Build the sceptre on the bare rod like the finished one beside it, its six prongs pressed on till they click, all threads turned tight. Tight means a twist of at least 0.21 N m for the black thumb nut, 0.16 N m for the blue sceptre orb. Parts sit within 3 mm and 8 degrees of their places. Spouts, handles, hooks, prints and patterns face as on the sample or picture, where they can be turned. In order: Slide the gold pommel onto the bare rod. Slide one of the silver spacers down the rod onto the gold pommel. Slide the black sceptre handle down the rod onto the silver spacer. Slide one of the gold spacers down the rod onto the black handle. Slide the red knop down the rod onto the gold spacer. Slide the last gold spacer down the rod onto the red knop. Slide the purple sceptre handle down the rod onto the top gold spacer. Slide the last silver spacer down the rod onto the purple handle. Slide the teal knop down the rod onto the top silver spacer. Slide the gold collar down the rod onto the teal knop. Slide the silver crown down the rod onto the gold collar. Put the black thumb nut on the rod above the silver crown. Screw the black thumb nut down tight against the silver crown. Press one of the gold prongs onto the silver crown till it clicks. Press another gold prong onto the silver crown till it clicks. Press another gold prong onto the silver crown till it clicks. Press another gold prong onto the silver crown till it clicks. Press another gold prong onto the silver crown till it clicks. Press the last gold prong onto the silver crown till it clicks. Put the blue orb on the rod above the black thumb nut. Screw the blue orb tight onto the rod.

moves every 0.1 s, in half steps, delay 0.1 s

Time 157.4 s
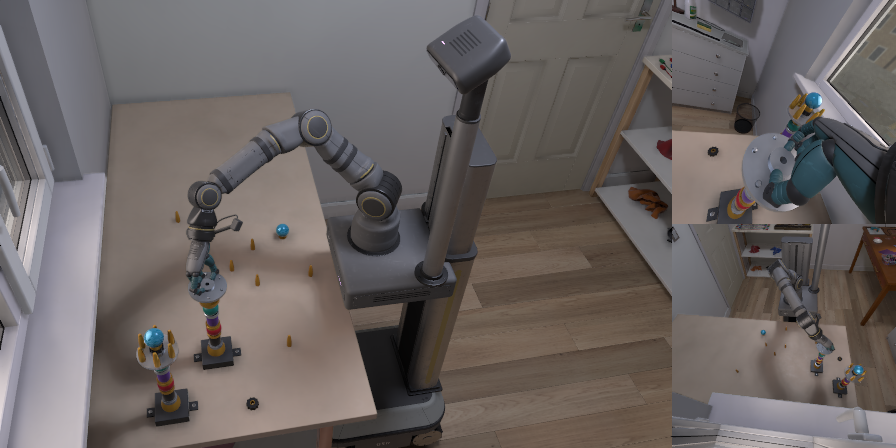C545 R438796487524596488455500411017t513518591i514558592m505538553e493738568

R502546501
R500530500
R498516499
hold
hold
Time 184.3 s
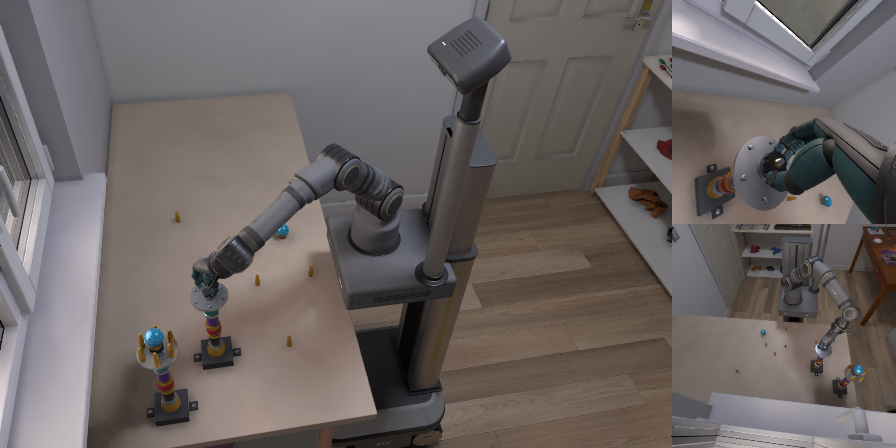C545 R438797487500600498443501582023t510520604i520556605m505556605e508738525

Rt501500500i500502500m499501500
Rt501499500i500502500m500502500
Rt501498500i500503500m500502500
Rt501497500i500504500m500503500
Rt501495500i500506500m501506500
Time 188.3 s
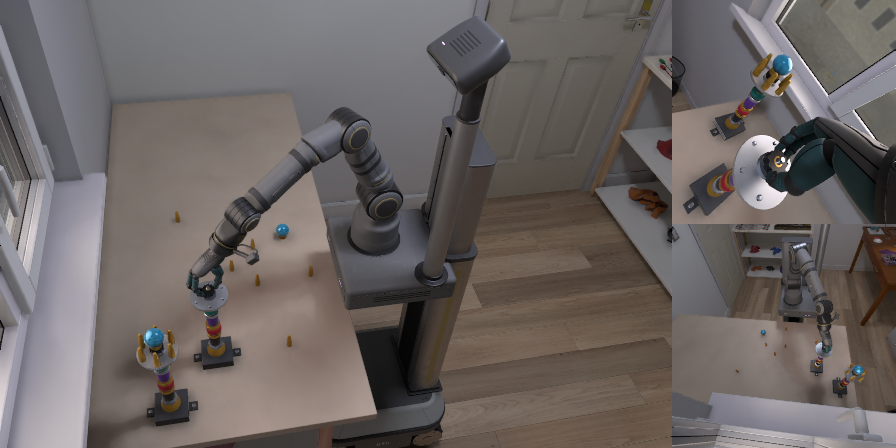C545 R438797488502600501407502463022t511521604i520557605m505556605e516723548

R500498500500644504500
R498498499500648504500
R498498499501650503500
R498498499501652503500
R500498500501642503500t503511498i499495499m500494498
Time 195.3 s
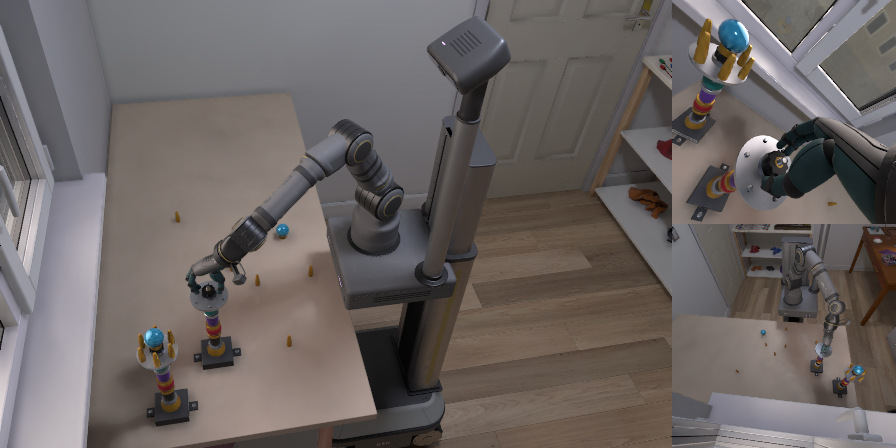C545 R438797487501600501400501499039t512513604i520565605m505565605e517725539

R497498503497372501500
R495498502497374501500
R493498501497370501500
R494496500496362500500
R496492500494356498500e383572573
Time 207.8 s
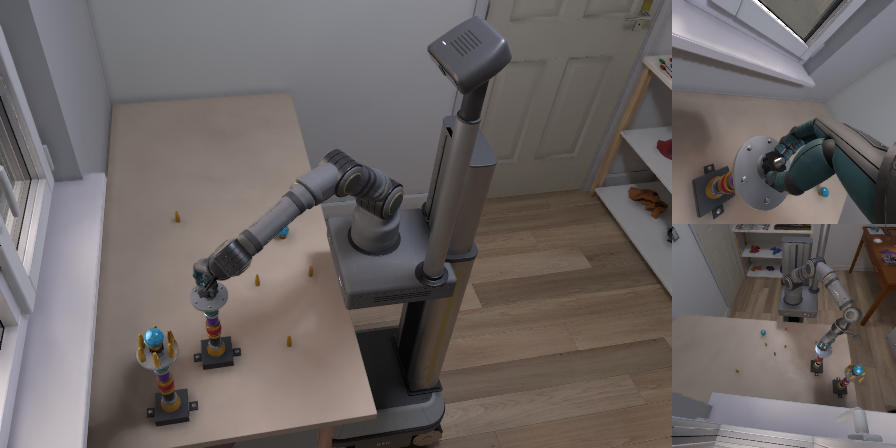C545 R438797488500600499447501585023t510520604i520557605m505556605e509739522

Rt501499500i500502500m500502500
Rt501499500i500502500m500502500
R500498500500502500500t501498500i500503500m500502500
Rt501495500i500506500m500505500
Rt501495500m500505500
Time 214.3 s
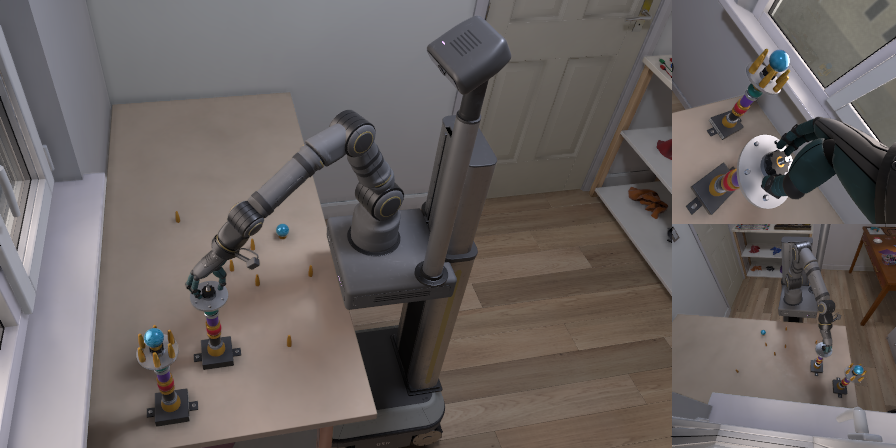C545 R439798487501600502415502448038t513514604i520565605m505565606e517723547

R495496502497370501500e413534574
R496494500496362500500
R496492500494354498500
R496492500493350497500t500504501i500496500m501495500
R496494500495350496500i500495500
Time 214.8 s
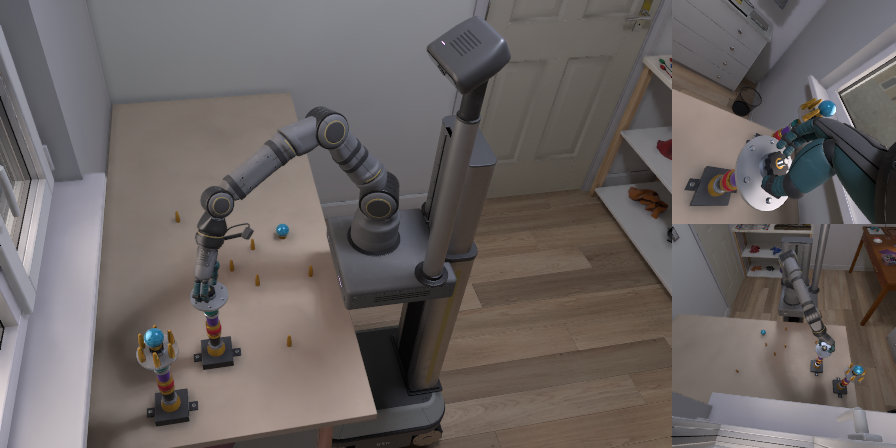C545 R438797487499600502489502401037t513515604i520564605m505564606e499732559

R496498505495368496500t500505500i500495500m500494500
R498500506496410498500t500505500i500495500m500494500
R500502504499452497500t500500499i500495500m500494500
Rt500499500i500495500m500494500
R501500503500510500500t500503500i500499500m500498499
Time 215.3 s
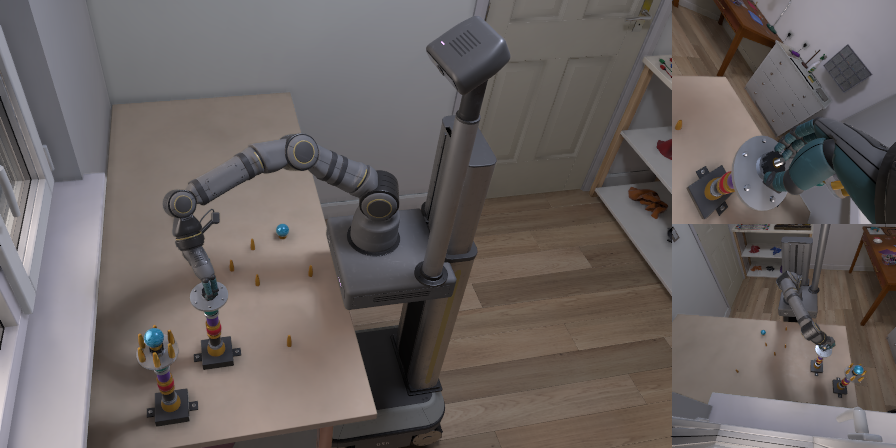C545 R438797487500600500547500412026t513518604i520557606m505556606e486747554

R499500502500554500500t501513498i499495499m500495498
R498498504500596500500t502521494i499492497m499492496
R501498503500626500500t502523492i498489496m499489495
R501500503500640500500t502520494i498490497
R501500503500644500500t502517496i499491498m500491497
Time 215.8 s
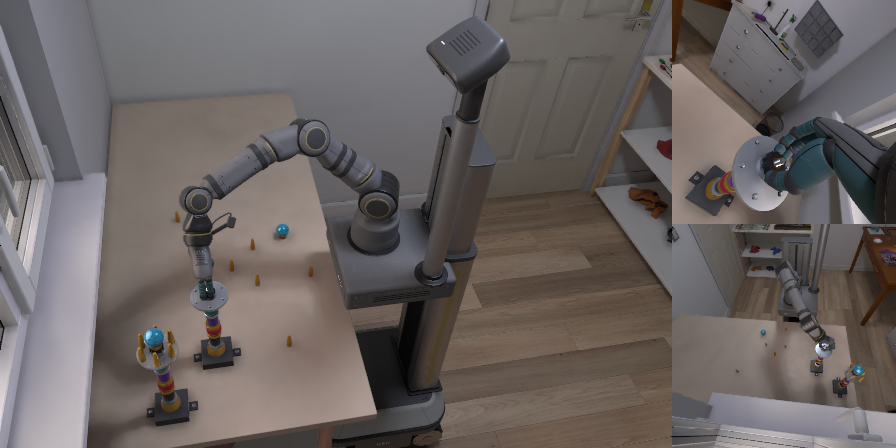C545 R438797487500600501493501400022t512521604i520556605m505555605e497733560

R501500503500642500500t503520495i499490498m500490497
R501500503500634500500t504522493i499489497m500489496
R501500503499628502500t504523492m500488495
R502500501499624502500t504522493i498488496m500487495
R502498501499624502500t504522493
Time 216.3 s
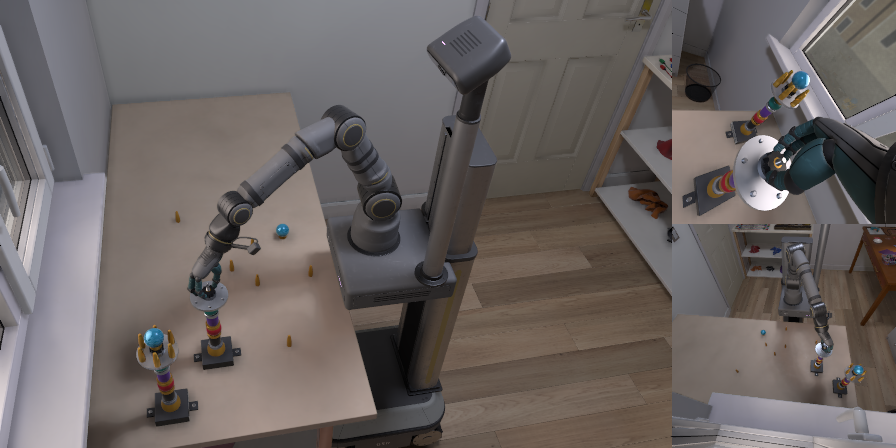C545 R438797487501600501422502437021t511522604i521556605m505556605e513724551

R500496500498602504500
R500496500498566504500
hold
hold
hold
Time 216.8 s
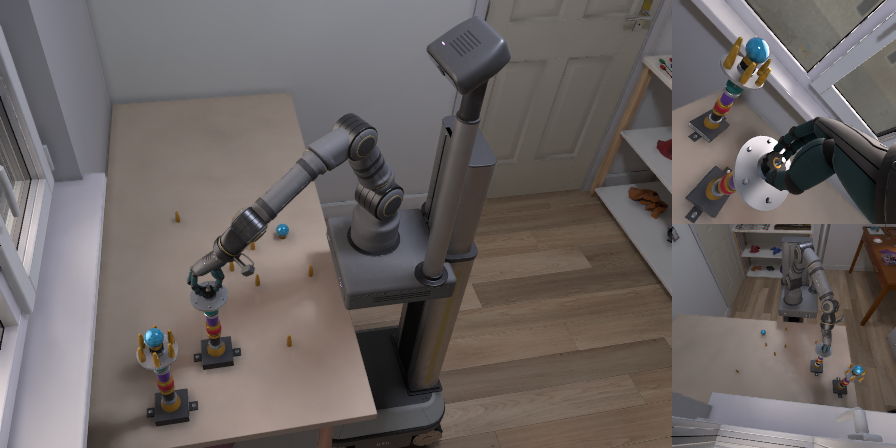C545 R438797487500600499401500486021t512522604i521556605m505556605e520723542

Rt504515496i498491498m500490497
R500498500503510499500t505519495i497490497m500489496
R500500500501550498500t505521493i497488496m500488495
R500500500501586498500t505522493m499487495
R501498498500582500500
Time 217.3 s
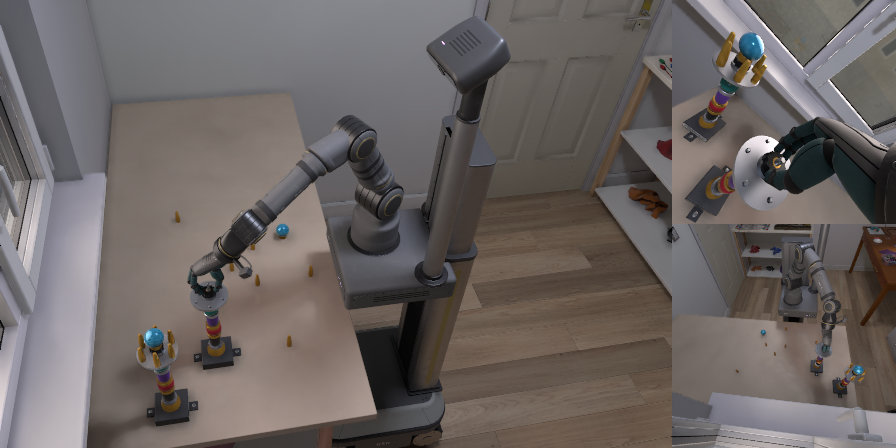C545 R438797487501600500400501504022t513521604i520556605m505555606e519724539

R503498499501554503500
hold
hold
Rt502523492
R500498500
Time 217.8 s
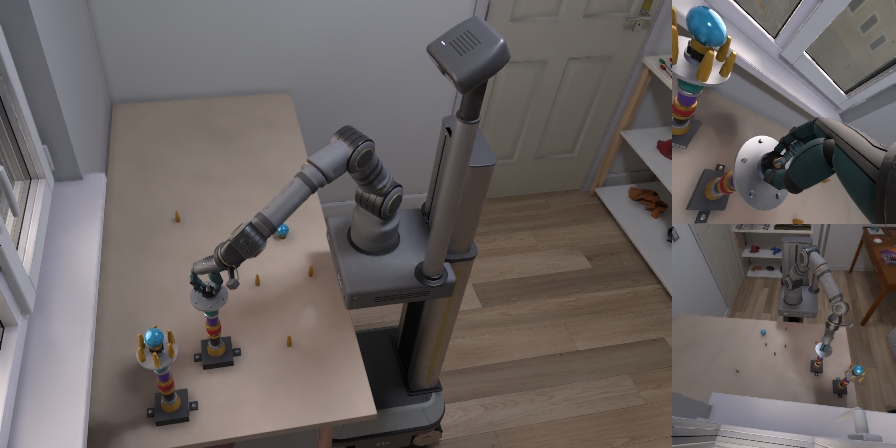C545 R438797487500600500404500527021t514521604i520556605m504555606e518726535

R500498500500530500500
R500498500500574500500
R500498500500588500500
R500498500500568500500
hold
hold
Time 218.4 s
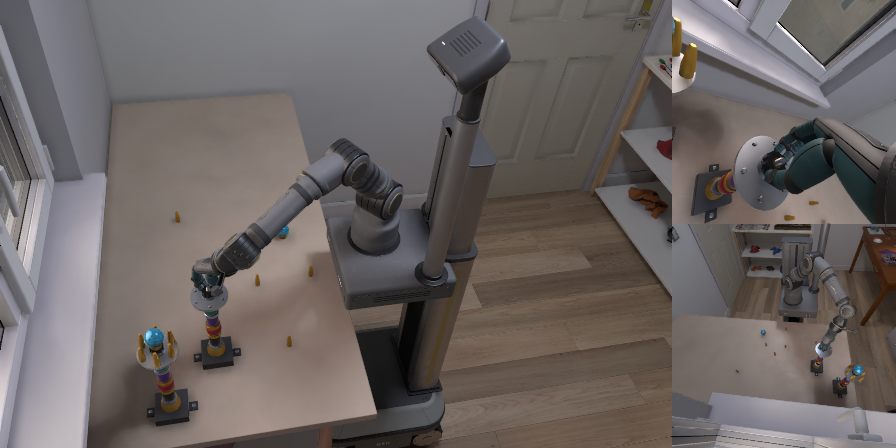C545 R438797487500600500419500559021t513521604i520556605m504555606e515731528

hold
R500498500t502519494i499489497m501490496
R500498500500512500500t501515496i499491498m501491497
R500498500500552500500t501516495i498490497m501491496
R500498500500586500500t501519494i498489496m501489495
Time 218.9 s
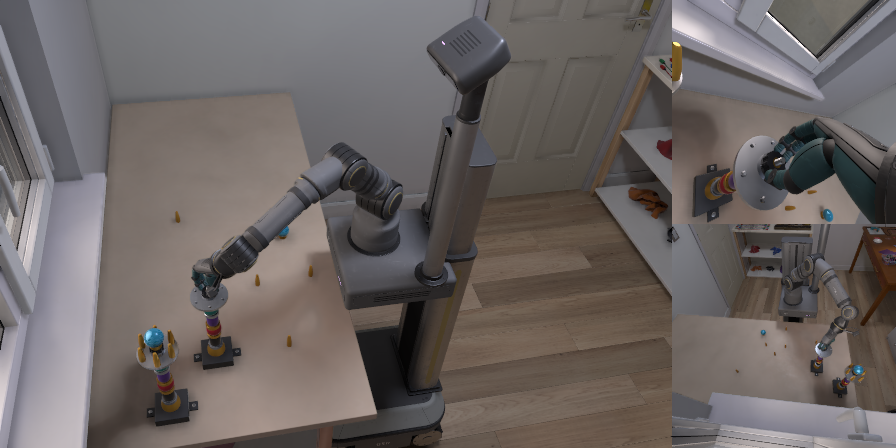C545 R438797487500600500423500564022t513521604i521557605m504555606e514732527

R500500500500580500500t502521493i498488496m500488495
R500498500500552500500t503522493i498488496
R502498501t506522493
hold
hold
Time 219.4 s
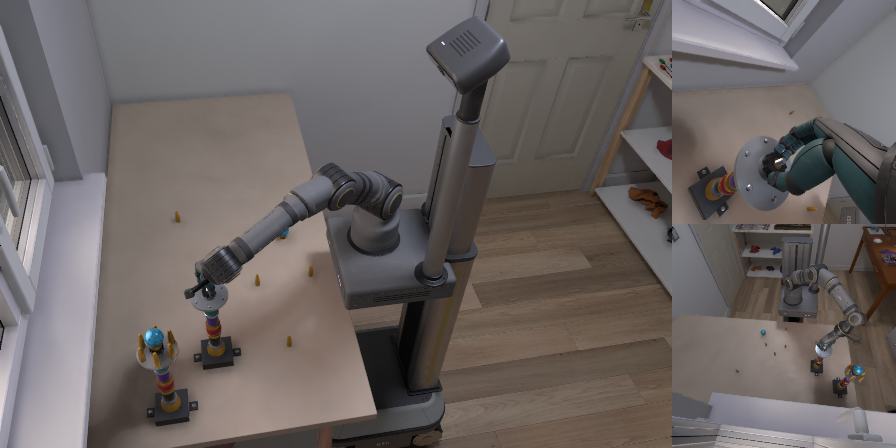C545 R438797487500600500454500589021t508522604i520556605m506556606e508742520

R502498501500504500500
R502498501500520500500t509522493
R502498501498536499500
R502498501498536499500
Rt511522493m499486494
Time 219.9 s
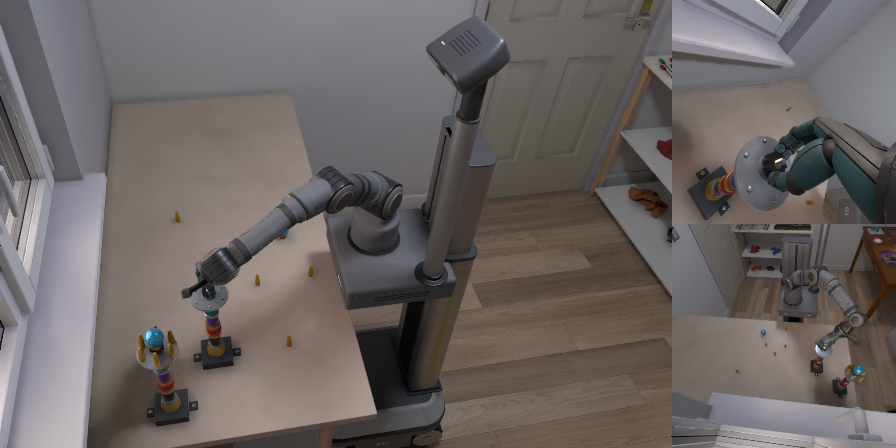C545 R438797487500600500461500592021t508522604i520556605m506556606e507744519

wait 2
Rt514522493
hold
Rt508511497i499494498m499492497
Rt499500500i500499500m500499500
Rt500499500i500501500m500501500
Rt500498500i500501500m500501500
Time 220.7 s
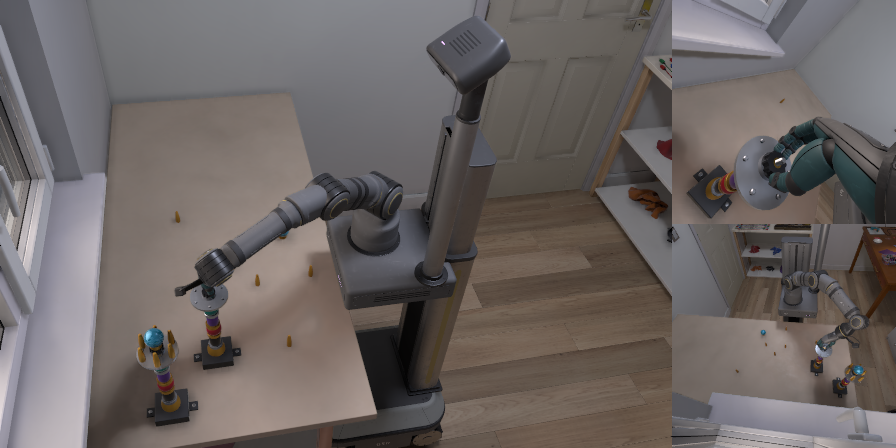C545 R438797487500600500470500596024t506521604i521557605m506558606e505747517

Rt501498500i499502500m500501500
Rt501497500i499502500m500502500
Rt502493500i499508500m500508499
Rt504494501i499509500
Rt504496501i500506500m499504499
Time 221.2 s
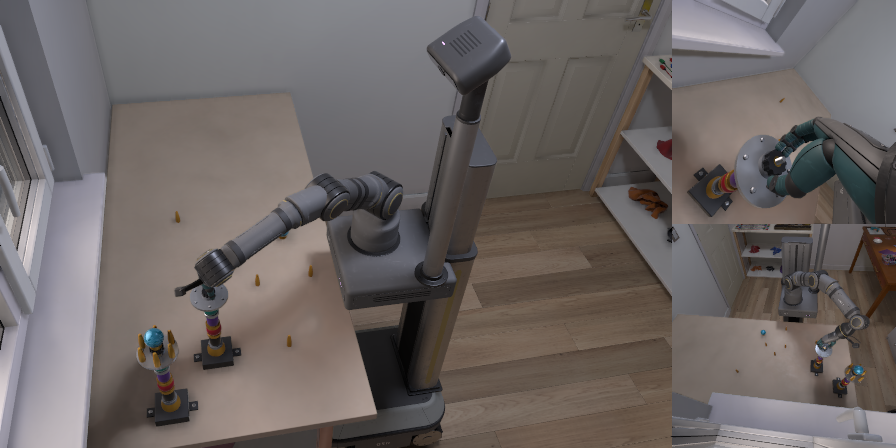C545 R438797487500600500471500596037t509515604i520565605m506566606e505748517

Rt503498500i500501500m499500499
R498500504t502500500i500498500
R498500506m500499500
Rt501500500
hold
hold
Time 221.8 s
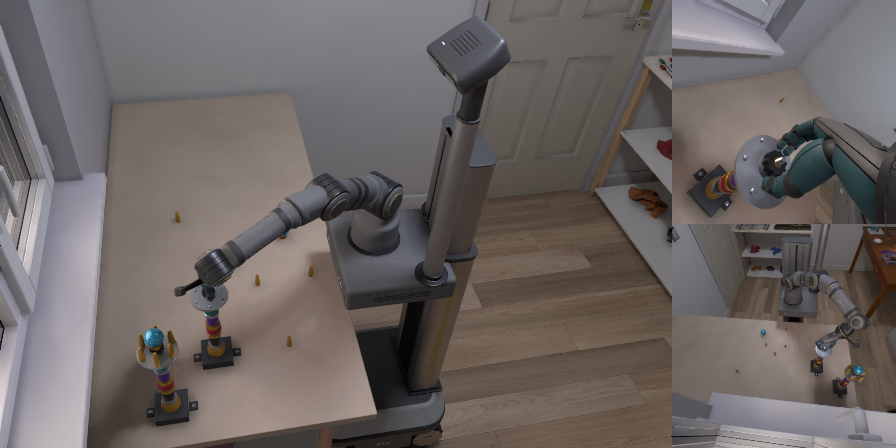C545 R438797487500600500471500596039t512514604i520565605m505565605e505747517

R499498502
hold
R499494502
R499474502
R499452502
R499438502
R498440504
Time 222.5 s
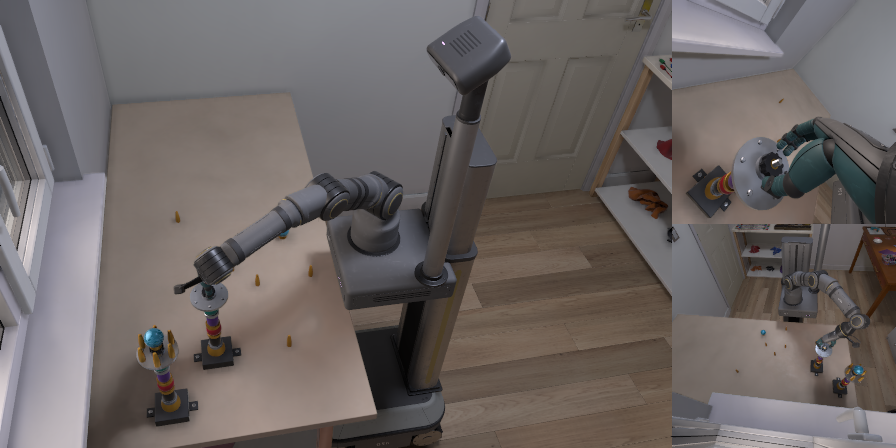C545 R438793487500600499471500596039t512514604i520565605m505565605e505747518

R500458504
hold
hold
hold
hold
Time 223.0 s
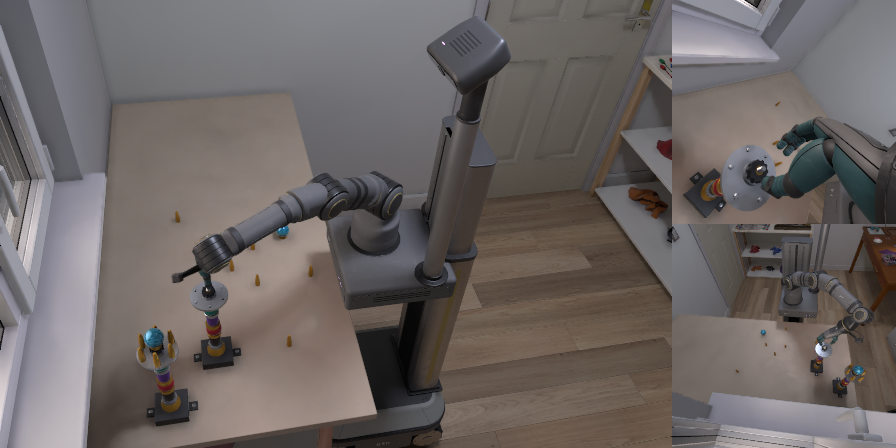C545 R438787488500600500471500596039t512514604i520565605m505565605e504748518

hold
Rt501497501i500504501m500496498
Rt500490501i498512501m499483489
Rt500482500i495519500m499476476
R499498502t500480498i494519498m500477465
Rt500485498i495512497m501488470
hold
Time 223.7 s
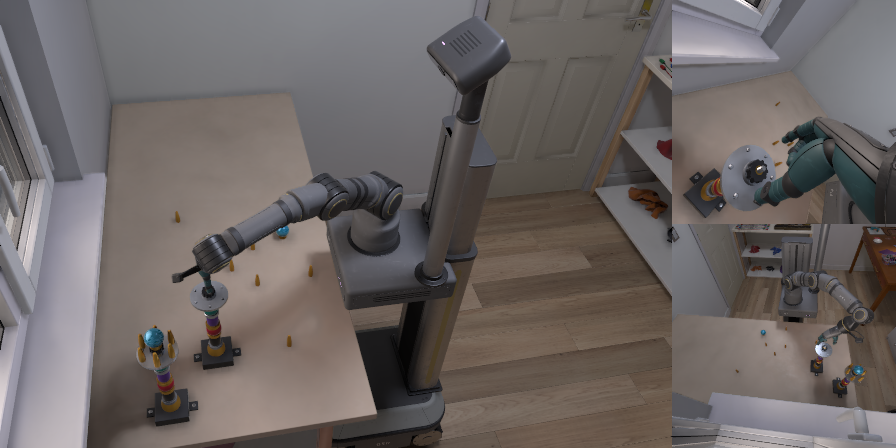C545 R438787487500600500471500596055t512495604i515586605m505538575e504748518

Rm500499493
Rm500500497
R500498506t501502501i500497501
R505494530500494500500t500508501i500491501
R512490559500490500500t500513501i500488501
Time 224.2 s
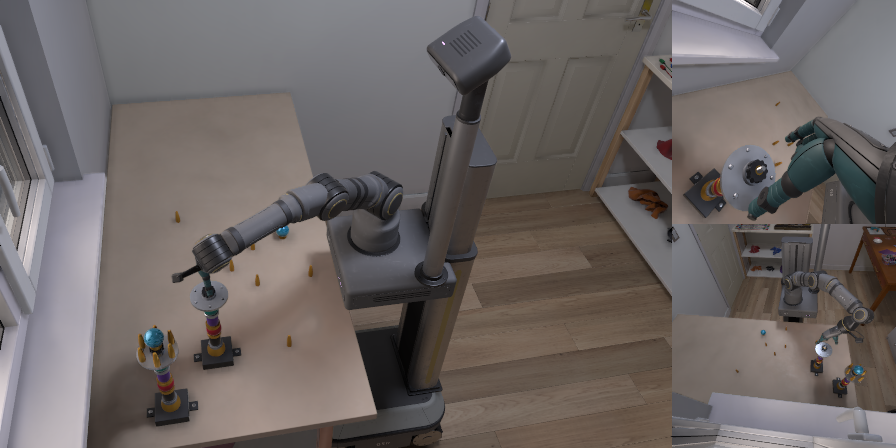C545 R438786488500600500471500596056t513492604i513583606m505537562e505747518

R518494596500484500500i500490500
R523508622500482500500t500509500
R518534633500480500500t500505499i500494499
R514560634501480498500t500503498i500491499
R508580627501482498500t500508499i500490499
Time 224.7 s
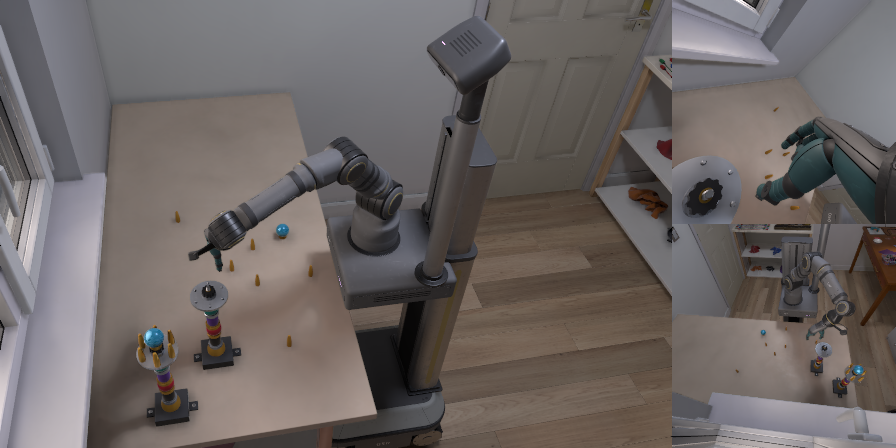C545 R441789509499600499459500591034t513505605i513569605m505537562e516728533

R503594618501484498500t500510500i500495500
R499600612501484498500t500511500i500495500
R497606607500486500500t500501500i500500501
R496608604500486500500t500504499i500493499m500500499
R494610602500486500500t500501500i500498500m500500501
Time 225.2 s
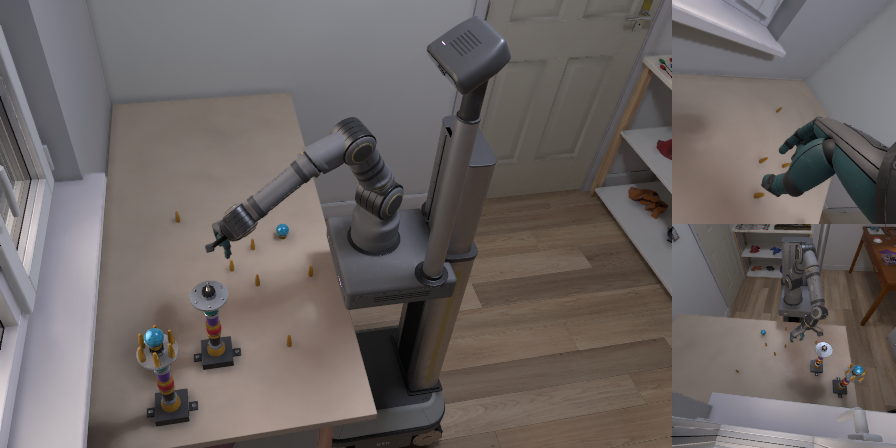C545 R441806529500600500451500587022t513515604i513563606m505537562e519724539

R495610600500486500500t500504500i500498500m500500501
R493610599500486500500t501507499i501493499m500500499
R494612597500488500500t500501500i499500500m500500499
R492612596500488500500t500500501m500500501
R493614590500488500500t499499501i499503501m500500501
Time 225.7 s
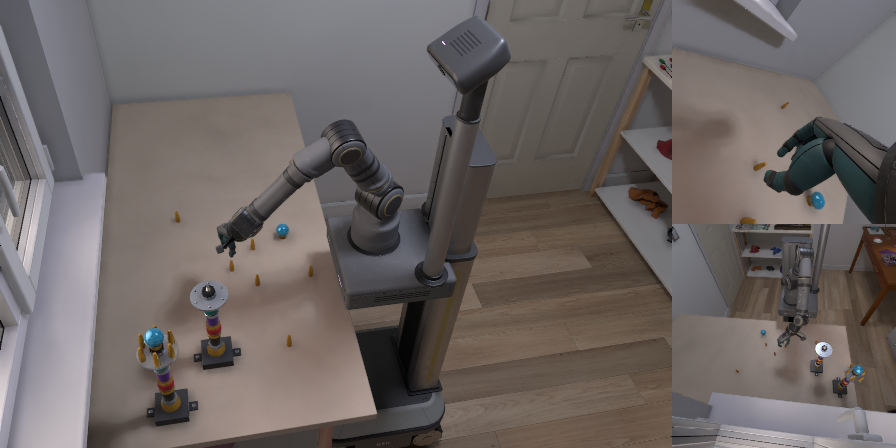C545 R440830550500600500442500582015t513519604i513558605m505537562e512727539

R494610582500488500500i500501500e438552472
R495596563
R497578544500494500500
R499550523
hold
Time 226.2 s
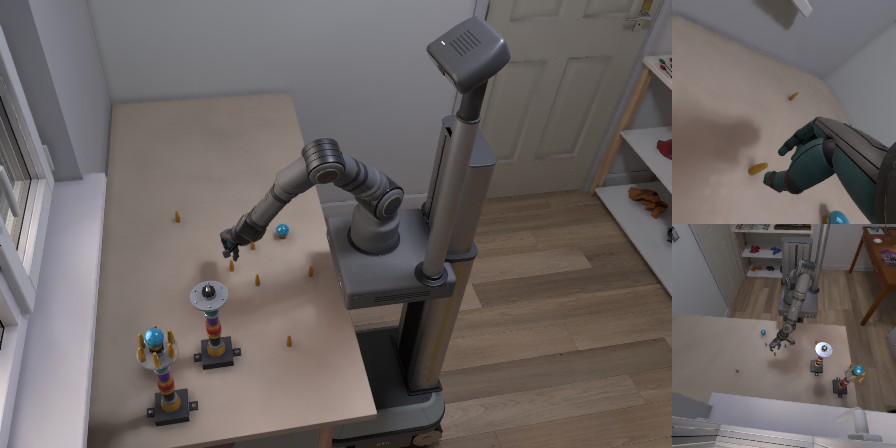C545 R440848562501600500438500578016t512519605i513559605m505537563e502737533

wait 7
R498500499
hold
hold
R500500500
hold
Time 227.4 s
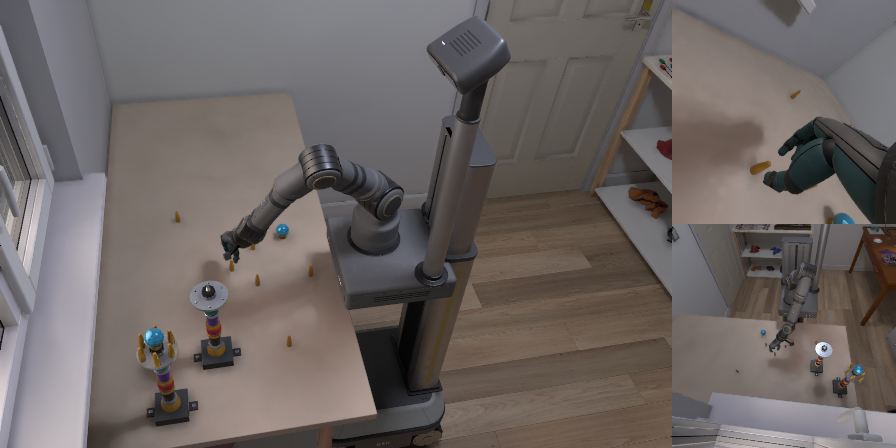C545 R439850562500600500438500578016t512519605i513559605m505537563e501738533

hold
R496520505
R494542508
R492558508
R496560505t500504500i500498500
R497542503t500506500i500496500
Rt500506500i500496500
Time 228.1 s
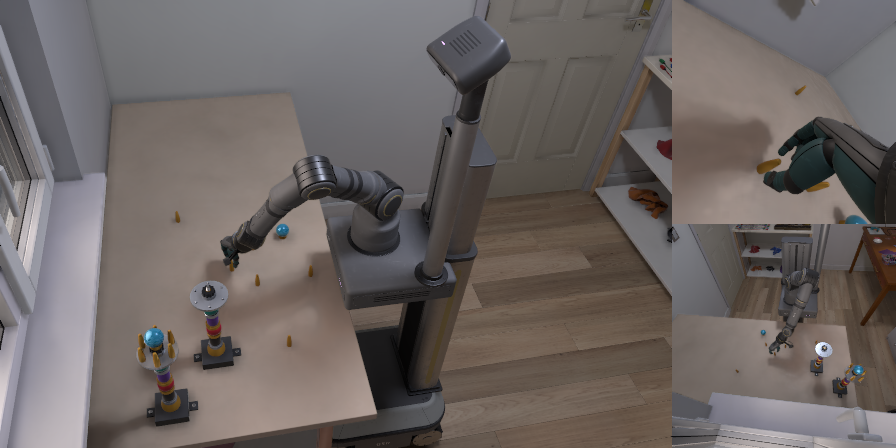C545 R439857562501600500438500578015t512520605i513559605m505537563e498744528

Rt500505500i500495500
Rt500505500i500495500
Rt500505500i500495500
Rt500506500i500495500
Rt500506500i501495500
